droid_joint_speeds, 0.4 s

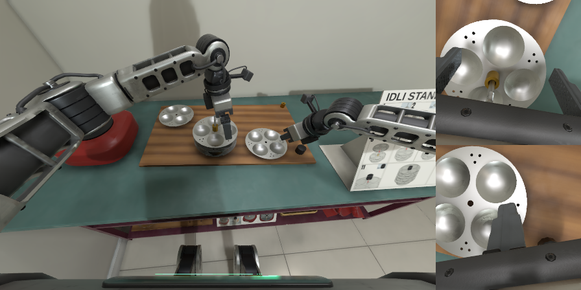R joints 75 66 -92 111 -115 50 28, 489 -250 57, 46 21 -86, 42 -91 0, 0. L joints 80 11 -75 80 -100 91 -16, 481 -24 134, 2 -17 -99, -99 -15 0, 109. Torso joints 365. Base. Head 0 50. Camera 117 0 453, 64 0 -77, 0 -100 0

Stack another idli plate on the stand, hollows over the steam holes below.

[0.01, -0.05, 0.05, -0.08, -0.11, 0.30, 0.50, 1.00, -0.05, -0.60, -0.15, -0.67, -0.12, -0.20, -0.16, 0.01, 0.000, 0.000, 0.000, 0.000, 0.00, 0.00]
